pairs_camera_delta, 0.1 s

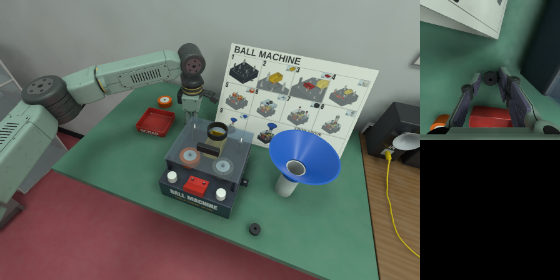R -59 -56 764, -3 66 75, -13 74 -66, 36. Base. Camera 556, 3 -67 -75

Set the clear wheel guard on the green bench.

position x=+0 y=-3 z=-3 | base forward=+0 left=+0 turn_left=+0.0
